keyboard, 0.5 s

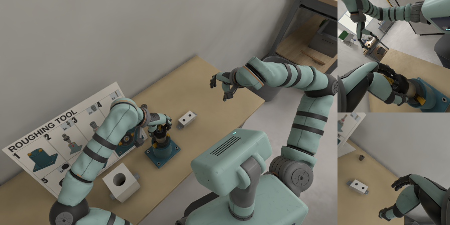R 174 569 467, 0 100 0, -45 0 89, 60, tips 13 3 105, 20 76 106, 6 76 105. L -50 626 336, -1 100 1, -85 0 -52, 49, tips 15 -7 105, 20 -69 105, 5 -68 105. Camera 816, -2 83 55, 100 3 0

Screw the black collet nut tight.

R> s1 L> d1 f1 s1 q57 l1 z5 thumb -2 1 0 index 0 -2 0 middle 0 -3 0
